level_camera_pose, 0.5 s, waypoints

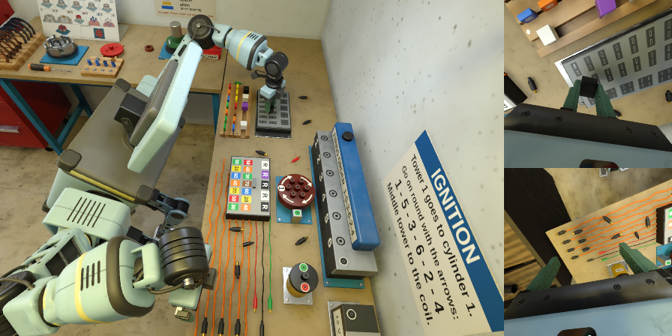R -80 644 138, 0 100 0, 17 0 99, 110. L 126 803 896, 0 100 0, 62 0 78, 27. Base. Camera 912, 5 81 58, 100 -6 0
R480661285500600500517500599110 L532701474500600500562500578027 B500500500

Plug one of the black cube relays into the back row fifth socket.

R480661284500600500517500599110 L550706470501600499503501600000
